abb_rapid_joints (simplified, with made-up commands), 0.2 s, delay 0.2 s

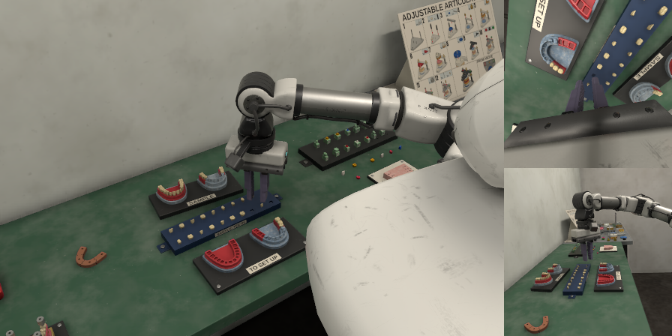R joints 49 105 -80 110 -72 95 -81, 684 67 64, 0 0 -100, 58 81 0, 16. Torso joints 460. Base. Camera -19 338 689, 75 -28 -60, -36 -93 -1
MoveAbsJ [48.8,104.8,-79.6,110.1,-72.3,94.5,-81.2], v10, fine, tool0;
g_MoveTo 16.3;
Set_torso [459.8];
Set_base [0.0,0.0,0.0];

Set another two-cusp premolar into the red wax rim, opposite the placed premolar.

MoveAbsJ [45.4,106.5,-82.5,105.4,-72.3,92.7,-65.7], v100, fine, tool0;
